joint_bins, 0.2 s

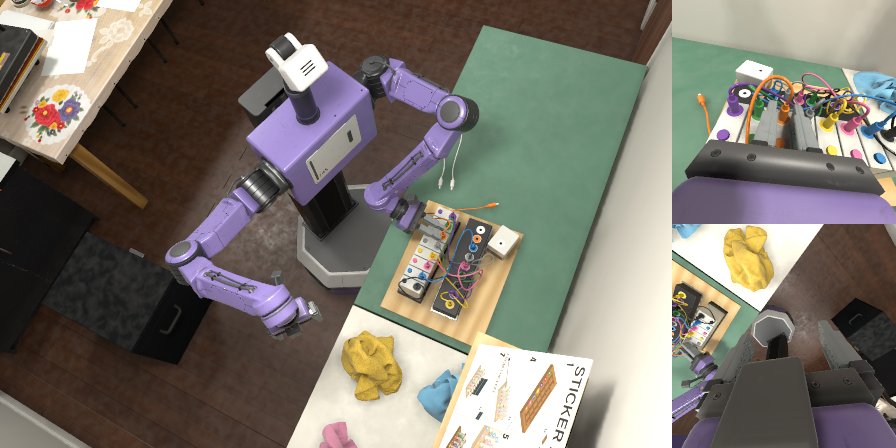R joints 154 67 52 91 -8 -146 101, 441 -419 1208, 0 0 -100, -36 -93 0, 94. L joints 105 8 54 122 -11 130 92, 472 60 948, 89 27 -37, 29 -96 0, 22. Torso joints 752. Base. Camera 836 -377 2490, -37 15 -92, 70 70 -17

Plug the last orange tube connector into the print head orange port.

129 129 127 129 129 127 129 255 133 123 130 135 131 137 127 58 128 128 128 128
